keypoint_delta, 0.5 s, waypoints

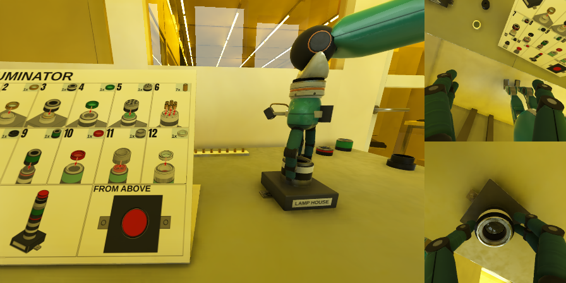R 188 125 297, 0 100 0, 69 0 73, 64, tips 0 -42 146, 12 39 146, -12 40 147. L -404 -115 8, -10 97 22, 92 0 40, 126, tips 0 75 145, 12 -74 147, -12 -74 147. Base. Camera 193, 0 22 98, 100 0 0

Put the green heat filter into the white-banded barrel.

R500477500505500505495500494t500503500i500497500m500498500 L500500500
